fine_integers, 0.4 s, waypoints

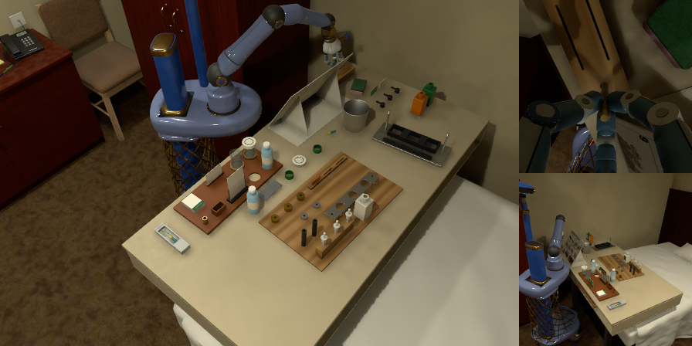R 569 328 990, 21 14 -97, 6 -99 -13, 5, tips 0 -11 147, 8 5 147, -10 6 147. Base. Camera 484 -1623 2332, -11 66 -74, 99 11 -5
56926,32849,99039,-29854,-628,-3225,510,0,-1061,14708,812,472,14692,-979,632,14706,0,0,0

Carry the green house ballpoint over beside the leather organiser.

55628,30402,108108,-29866,250,-3094,0,0,-131,14213,-168,-129,14073,217,-171,14013,2,1,0
